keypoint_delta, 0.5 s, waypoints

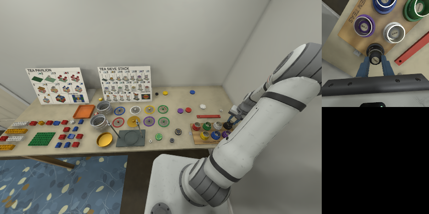R 498 649 392, 0 100 0, -74 0 67, 29. Base. Head 8 51. Camera 731, 0 78 63, 100 0 0

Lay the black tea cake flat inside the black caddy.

R500514501511501489489501509 B500500500
